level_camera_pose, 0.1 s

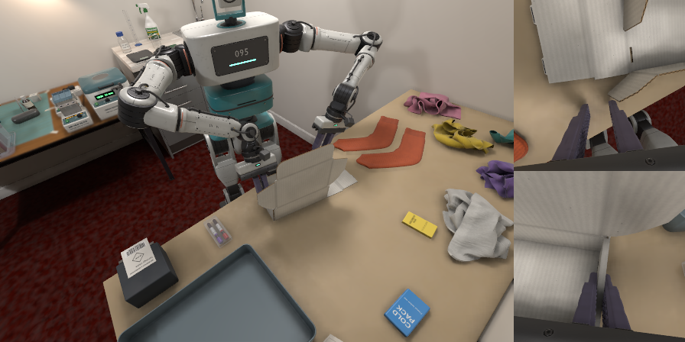R -19 647 476, 18 90 -40, -91 0 -41, 9. L 196 647 706, -29 95 -14, -86 -32 -39, 32. Base. Camera 676, -6 71 70, 100 8 0
R495662369518590460409500459009 L549662427471595486414468461032 B500500500

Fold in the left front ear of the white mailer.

R495663369517591461409500459000 L546662421472595488413470460032
